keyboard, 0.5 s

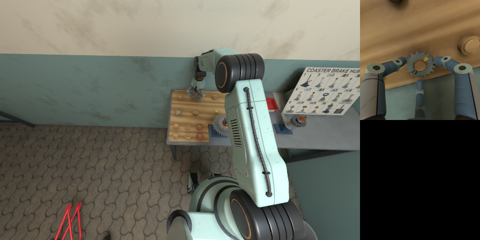R 117 681 568, 0 100 0, -63 0 78, 65, tips 0 -40 147, 35 20 146, -35 20 147. Base. Camera 1507, 0 89 46, 100 0 0

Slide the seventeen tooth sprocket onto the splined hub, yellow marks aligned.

> f7 x6 thumb 0 6 0 index -5 -3 0 middle 6 -3 0
